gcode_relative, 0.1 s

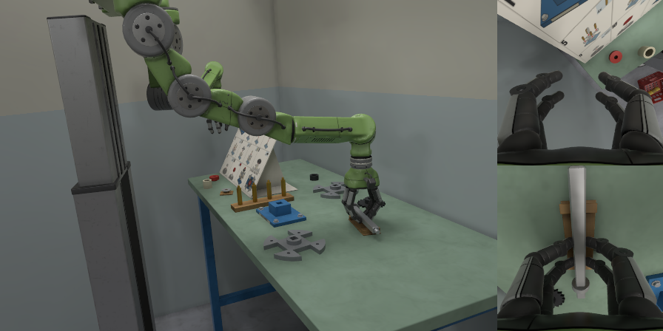R 611 -145 28, 0 0 -100, -100 4 0, 11, tips 18 -14 146, 18 13 146, -18 13 146, -18 -14 147. L 266 619 205, 0 0 -100, -50 -87 0, 53, tips 18 35 147, 18 -35 147, -18 -35 147, -18 35 147. Base. Camera 168 -1189 485, 12 96 -25, 99 -14 -8

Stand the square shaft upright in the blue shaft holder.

T1 G91 G1 X-0.8 Y-0.1 Z13.1 A-0.4 B-0.2 C0.3 S0.1
T2 G91 G1 X0.0 Y0.0 Z0.0 A0.0 B0.0 C0.0 S53.1
